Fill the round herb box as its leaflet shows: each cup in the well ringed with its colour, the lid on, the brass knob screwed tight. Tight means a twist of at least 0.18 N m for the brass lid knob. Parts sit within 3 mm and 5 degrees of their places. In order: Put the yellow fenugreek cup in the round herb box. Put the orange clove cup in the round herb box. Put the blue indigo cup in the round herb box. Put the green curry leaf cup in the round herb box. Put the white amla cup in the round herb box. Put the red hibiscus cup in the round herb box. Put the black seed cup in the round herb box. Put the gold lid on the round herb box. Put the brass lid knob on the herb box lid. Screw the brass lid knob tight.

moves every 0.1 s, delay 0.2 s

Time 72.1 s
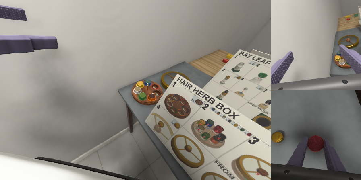C548 R695622244549587511523500403042e623551174 L443518318553529579576525440128e376567268

R486468515500494500500
R474465526500489500500
R465474536500484500500e502498503
R459487543500482500500e505499508
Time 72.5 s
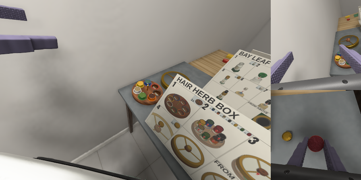C548 R689609251548586516532500405042e622551173 L443518318553529580576525440128e376567268

R457496546500481500500e508497512
R456499546500480501500e509496513
R456500546500480501500
R456500546500480501500
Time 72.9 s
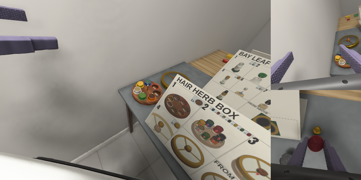C548 R673606267543586527554499416042e624550176 L443519318553529580576525440128e376567267

R455500546500480500500
R455499546501480500500
R456500545501480501500
R457500545500480501500
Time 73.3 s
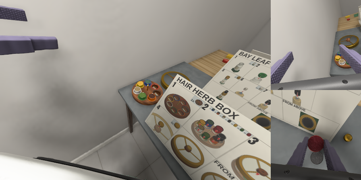C548 R654606288533587538577499436042e630546185 L443519318553529580576525440128e376567268

R457499545500481500500
R460499542501482500500
R469499532501486501500
R479499521500490501500
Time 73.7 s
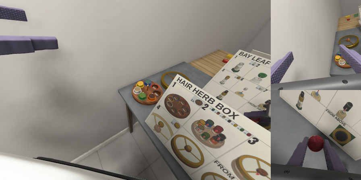C548 R635606307520587546592499461042e635539201 L443519318553529580576525440128e376567267

R490499511
hold
R501500500501500500500
R501500499
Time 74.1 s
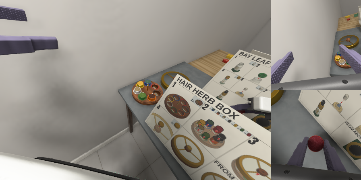C548 R627606315514587548596500473042e637536211 L443519318553529579576525440128e376567267

hold
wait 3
R500499499
hold
hold
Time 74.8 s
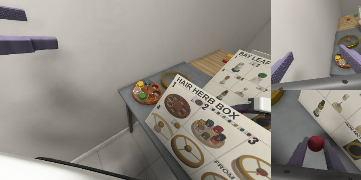C548 R627606315514586548596500473042e636536211 L443519318553529579576525440128e376567268

hold
B501500505
B503500519
R500500501 B507500537
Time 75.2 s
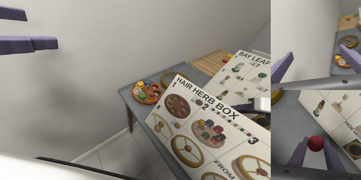C548 R627606315514586548596500473042e636536210 L443519318553529579576525440128e376567268

R499500502 B510501551
L499501501 B511501555
L499500500 B510500550
B507500537
